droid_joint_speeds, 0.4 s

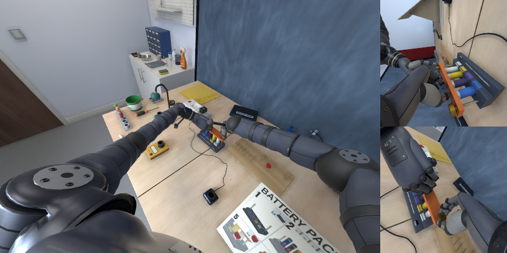R joints 81 -2 -108 61 55 -50 68, 632 102 119, 0 0 -100, 96 27 0, 14, tips 16 32 124, 24 60 124, 5 63 125, -10 42 57, -22 41 51. L joints 44 29 -33 52 104 -69 -149, 670 201 112, 70 -40 -59, 49 87 -1, 2, tips 15 -35 124, 16 -59 126, 7 -43 74, -9 -40 66, -22 -39 60. Torso joints 714. Base. Head 29 46. Camera 117 39 687, 62 33 -71, 48 -88 0

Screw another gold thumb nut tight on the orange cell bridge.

[-0.19, -0.12, 0.30, -0.12, -0.36, -0.51, 0.41, 0.99, 0.000, 0.000, 0.000, 0.000, 0.000, 0.000, 0.000, 0.000, 0.000, 0.000, 0.000, 0.000, -0.001, 0.003, -0.001, 0.00, 0.00, 0.00, -0.01, 0.00, 0.00, -0.01, 0.98, 0.000, 0.000, 0.000, 0.000, 0.003, 0.001, 0.000, 0.000, 0.000, 0.000, 0.000, 0.000, 0.000, 0.000, 0.000, 0.002, 0.000, 0.000, 0.000, 0.00, 0.00]
